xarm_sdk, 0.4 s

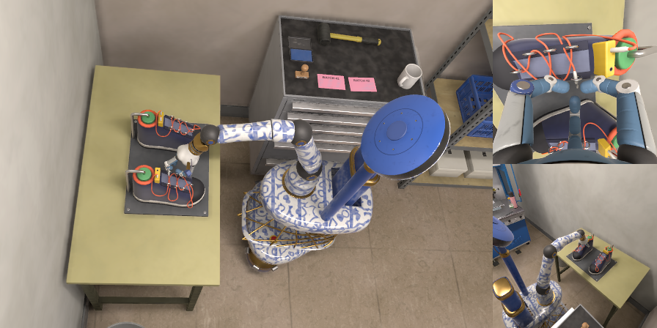R 631 99 183, 48 17 -86, 76 -58 30, 19, tips 0 -18 133, 15 9 132, -15 9 132. Base. Camera 627 930 1962, -14 -44 -89, -99 -2 17
arm.set_servo_cartesian([631.0, 99.0, 182.9, 160.6, -24.2, 60.7])
arm.set_gripper_position(116)
arm.move_thumb(0.0, -17.8, 132.5)
arm.move_index(15.1, 8.8, 132.4)
arm.move_middle(-15.4, 8.9, 132.2)
base.move(0.0, 0.0, 0.0)

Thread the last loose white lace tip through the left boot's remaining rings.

arm.set_servo_cartesian([631.5, 94.6, 179.7, 183.5, -32.7, 14.6])
arm.set_gripper_position(117)
arm.move_thumb(0.0, -18.1, 133.0)
arm.move_index(15.7, 8.9, 133.0)
arm.move_middle(-14.8, 9.1, 131.6)
